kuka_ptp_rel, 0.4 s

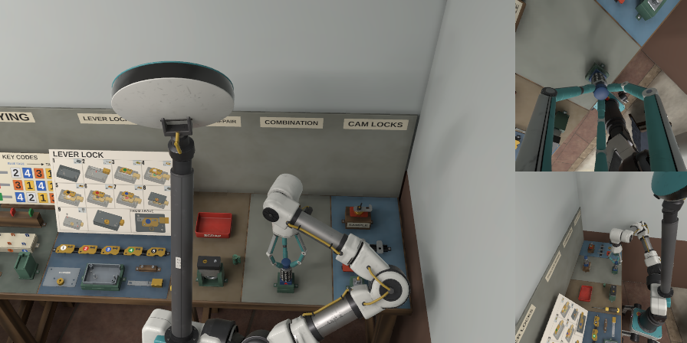R joints 150 57 -85 126 138 -110 -118, 445 -212 138, -13 -3 -99, -95 -29 14, 25, tips 0 -19 199, 17 9 199, -16 9 199. Torso joints 107. Base. Camera -536 -409 1668, 64 18 -74, 23 -97 -3

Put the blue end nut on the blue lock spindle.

PTP_REL {A1 6.32, A2 3.47, A3 -5.23, A4 2.99, A5 -1.03, A6 5.29, A7 44.36}
GRIP(10.3)
